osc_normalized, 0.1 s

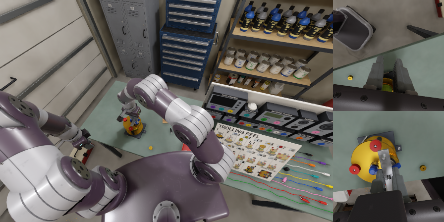R 443 99 188, 0 1 -100, -50 -87 -1, 17. L 305 341 240, 0 0 -100, 87 50 0, 22. Base. Camera 11 -13 895, 53 -12 -84, -22 -98 0

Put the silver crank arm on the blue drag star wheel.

[-0.001, -0.003, -0.006, 0.000, 0.000, 0.000, 1.00, 0.000, 0.000, 0.000, 0.000, 0.000, 0.000, 0.54, 0.000, 0.000, 0.000]
